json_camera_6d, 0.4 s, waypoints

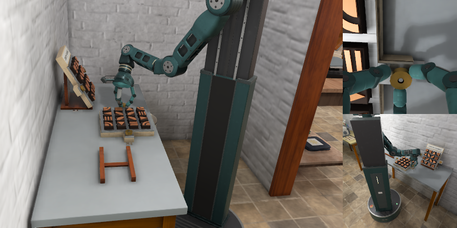R -233 -50 1512, -9 91 41, 24 -38 89, 29, tips 0 -22 152, 20 12 152, -19 11 153. Base. Camera 637, 9 -91 -41
{"arm": {"position": [-0.233, -0.050, 1.512], "rotation": [-0.966, -0.179, 0.186, 0.242, -0.376, 0.894], "gripper": 0.029, "thumb": [0.000, -0.022, 0.152], "index": [0.020, 0.012, 0.152], "middle": [-0.019, 0.011, 0.153]}, "base": [0.000, 0.000, 0.000]}

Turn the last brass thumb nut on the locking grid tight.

{"arm": {"position": [-0.233, -0.049, 1.512], "rotation": [-0.791, -0.312, 0.526, 0.606, -0.275, 0.747], "gripper": 0.010, "thumb": [0.000, -0.017, 0.151], "index": [0.013, 0.008, 0.150], "middle": [-0.012, 0.007, 0.150]}, "base": [0.000, 0.000, 0.000]}
